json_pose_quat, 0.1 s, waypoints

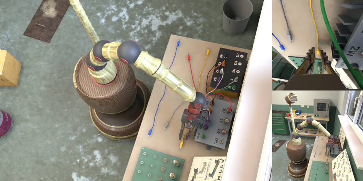R 548 -394 51, -24 -45 -86, 96 -24 -15, 19. Camera 609 -799 1788, -19 35 -92, 98 9 -17
{"arm": {"position": [0.548, -0.394, 0.051], "rotation": [0.101, 0.750, 0.606, -0.245], "gripper": 0.019}}

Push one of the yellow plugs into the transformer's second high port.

{"arm": {"position": [0.548, -0.394, 0.049], "rotation": [0.102, 0.750, 0.606, -0.245]}}
